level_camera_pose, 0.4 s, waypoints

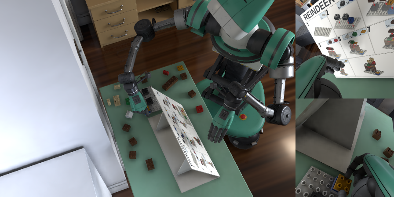R -136 1518 890, 15 98 15, 32 10 -94, 16, tips 17 25 107, 18 67 108, 6 45 63, -10 43 56, -22 42 51. L 197 1396 706, 0 100 0, 59 0 80, 96, tips 15 12 123, 21 -106 124, 4 -106 125, -13 -107 122, -28 -104 102. Base. Camera 1546, -7 84 53, 100 8 0
R466879472515598515532510406016t500500500i500500500m500500500r500500500l500500500 L549849427500600500559500580096t500500500i500500500m500500500r500500500l500500500 B500500500

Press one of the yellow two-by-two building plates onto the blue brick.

R466879473516598513532507406000t500508497i502490495
